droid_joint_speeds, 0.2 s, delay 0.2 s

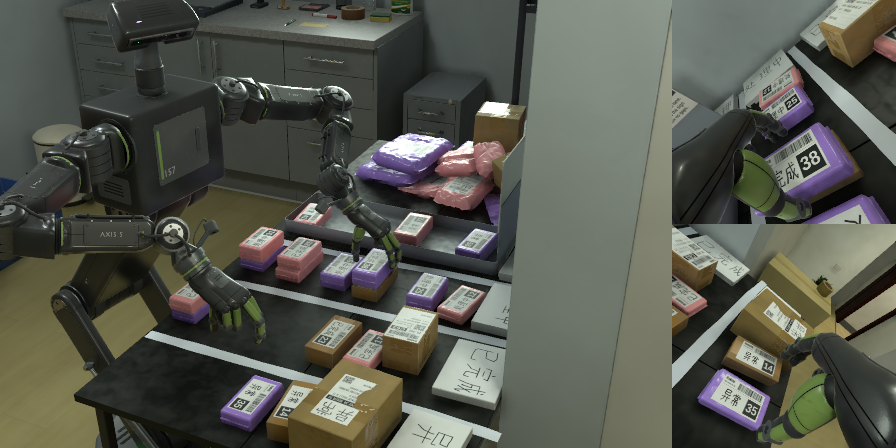R joints 88 72 -99 123 49 -53 57, 469 -270 184, 7 2 -100, 99 14 7, 85, tips 15 -3 125, 24 97 126, 6 97 126, -10 40 66, -21 39 60. L joints 61 66 -91 122 21 -63 85, 445 271 77, 7 1 -100, -99 -14 -7, 84, tips 15 3 124, 24 -96 125, 7 -96 126, -10 -40 66, -22 -39 59. Torso joints 413. Base. Camera 1377 -1248 1073, -51 74 -45, 83 56 -2

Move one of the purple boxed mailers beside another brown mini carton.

[0.00, -0.01, 0.00, -0.01, 0.00, 0.00, 0.00, 0.12, 0.000, 0.000, 0.000, 0.000, 0.000, 0.000, 0.000, 0.000, 0.000, 0.000, 0.000, 0.000, 0.000, 0.000, 0.000, -0.01, -0.01, 0.00, -0.02, -0.01, 0.01, 0.01, 0.13, -0.001, -0.005, -0.001, 0.000, 0.000, 0.000, 0.000, 0.000, 0.000, 0.000, 0.000, 0.000, 0.000, 0.000, 0.000, 0.000, 0.000, 0.000, 0.00]
